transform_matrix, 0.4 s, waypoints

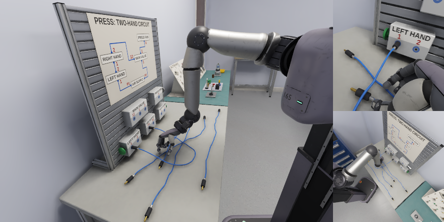R 499 -119 38, 20 59 -78, 95 -32 0, 13, tips 13 21 104, 13 57 105, 6 37 62, -8 34 55. Base. Camera 437 380 479, 6 -90 -44, -100 -3 -8
matrix: 0.254 0.946 0.202 0.499 0.736 -0.325 0.594 -0.119 0.627 -0.002 -0.779 0.038; gripper: 0.013; thumb: 0.013 0.021 0.104; index: 0.013 0.057 0.105; middle: 0.006 0.037 0.062; ring: -0.008 0.034 0.055
base: 0.000 0.000 0.000

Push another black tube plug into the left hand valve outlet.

matrix: 0.249 0.948 0.198 0.507 0.739 -0.318 0.594 -0.097 0.626 -0.002 -0.780 0.013; thumb: 0.013 0.020 0.105
